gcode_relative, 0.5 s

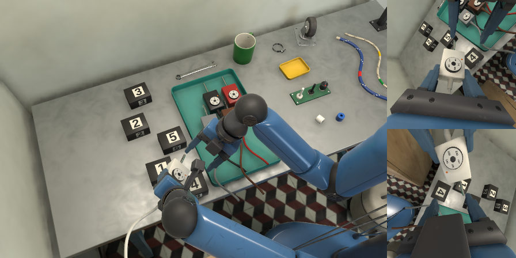R 405 -438 190, 52 -5 -85, 50 -80 35, 67. L 501 -389 218, -9 -60 -79, -51 72 -48, 54. Camera 555 -101 1033, -17 -44 -88, -93 37 0

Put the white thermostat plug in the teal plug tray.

T1 G91 G1 X-4.0 Y-4.8 Z22.1 A-4.5 B0.7 C7.4 S66.7
T2 G91 G1 X-40.6 Y-16.7 Z-21.2 A-1.2 B8.3 C1.7 S44.6
